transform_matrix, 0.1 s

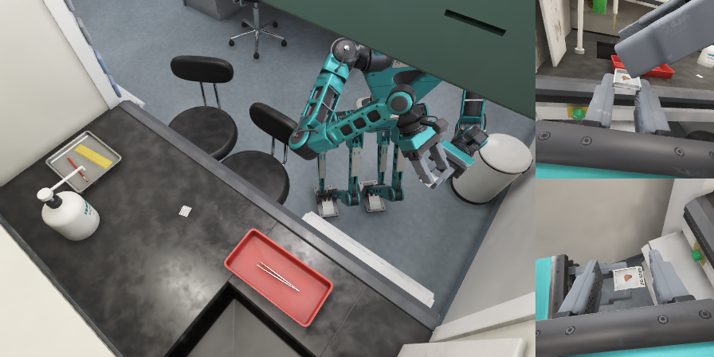R 481 -79 200, 63 43 -65, 57 -82 1, 56. L 474 -70 152, 57 -82 0, -82 -57 1, 27. Camera 896 -533 926, -53 3 -85, 11 99 -3
right matrix: 0.534 0.565 0.629 0.481 0.372 -0.825 0.426 -0.079 0.759 0.006 -0.651 0.200; gripper: 0.056
left matrix: 0.011 -0.822 0.569 0.474 0.009 -0.569 -0.822 -0.070 1.000 0.014 0.001 0.152; gripper: 0.027

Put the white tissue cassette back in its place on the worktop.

right matrix: 0.531 0.572 0.625 0.481 0.376 -0.820 0.431 -0.079 0.759 0.006 -0.651 0.200
left gripper: 0.001
